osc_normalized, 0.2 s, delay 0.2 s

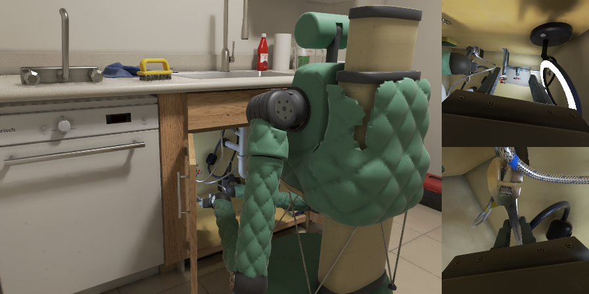R 891 -134 149, 89 -45 3, 44 89 4, 21. L 592 194 162, 88 -14 -45, 20 98 9, 60. Base. Camera -735 932 906, 82 -50 -28, -52 -85 1

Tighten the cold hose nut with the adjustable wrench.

[0.006, 0.012, -0.014, 0.000, 0.000, 0.000, 1.00, 0.000, 0.000, 0.000, 0.000, 0.000, 0.000, -0.10, 0.000, 0.000, 0.000]
